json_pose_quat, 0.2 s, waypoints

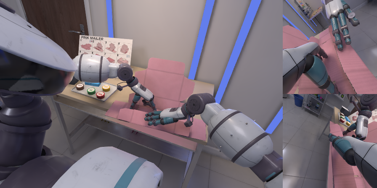R 611 -172 827, -1 -3 -100, 27 96 -3, 37, tips 73 128 91, 37 178 119, 9 193 121. L 729 2 817, 2 1 -100, -20 98 0, 86, tips 21 14 152, 22 -131 152, 8 -55 93. Base. Camera 43 -249 1445, 76 30 -58, 39 -92 4
{"right": {"position": [0.611, -0.172, 0.827], "rotation": [0.005, -0.135, -0.991, 0.017], "gripper": 0.037, "thumb": [0.073, 0.128, 0.091], "index": [0.037, 0.178, 0.119], "middle": [0.009, 0.193, 0.121]}, "left": {"position": [0.729, 0.002, 0.817], "rotation": [0.010, -0.103, 0.995, 0.002], "gripper": 0.086, "thumb": [0.021, 0.014, 0.152], "index": [0.022, -0.131, 0.152], "middle": [0.008, -0.055, 0.093]}, "base": [0.000, 0.000, 0.000]}

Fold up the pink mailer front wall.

{"right": {"position": [0.627, -0.170, 0.816], "rotation": [0.018, -0.140, -0.985, 0.103], "gripper": 0.036, "index": [0.038, 0.180, 0.118], "middle": [0.002, 0.193, 0.121]}, "left": {"position": [0.728, 0.002, 0.808], "rotation": [0.008, -0.100, 0.995, -0.005], "gripper": 0.072, "thumb": [0.023, 0.010, 0.154], "index": [0.024, -0.129, 0.153], "middle": [0.008, -0.054, 0.092]}, "base": [0.001, 0.001, 0.001]}
